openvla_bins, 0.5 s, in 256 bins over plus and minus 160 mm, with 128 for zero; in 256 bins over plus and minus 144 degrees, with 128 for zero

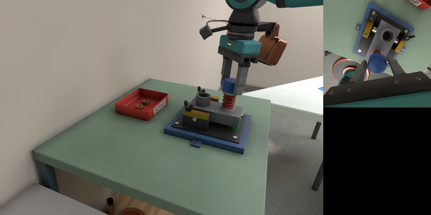R 182 -58 615, -4 90 43, -25 -42 87, 59. Camera 1190, 4 -90 -43

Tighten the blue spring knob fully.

128 122 126 128 127 128 136
